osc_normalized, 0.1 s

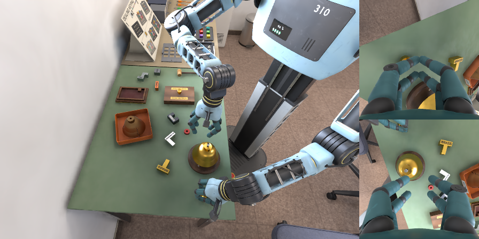R 416 -9 191, 15 7 -99, 64 -77 5, 35, tips 18 -26 131, 19 26 131, -19 25 131, -19 -25 131. L 528 143 45, 29 -37 -88, 41 -79 46, 0, tips 19 7 130, 19 -6 130, -19 -7 131, -19 6 131. Base. Camera 690 212 749, -34 -45 -83, -81 59 1

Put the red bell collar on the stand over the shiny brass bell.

[-0.012, -0.114, -0.015, 0.066, -0.082, -0.087, 0.37, 0.000, 0.000, 0.000, 0.000, 0.000, 0.000, 0.000, 0.000, 0.000, 0.000, 0.000, 0.000, 0.000, 0.000, 0.000, 0.000, 0.000, 0.000, 1.00, 0.000, 0.000, 0.000, 0.000, 0.000, 0.000, 0.000, 0.000, 0.000, 0.000, 0.000, 0.000, 0.000, 0.000, 0.000]
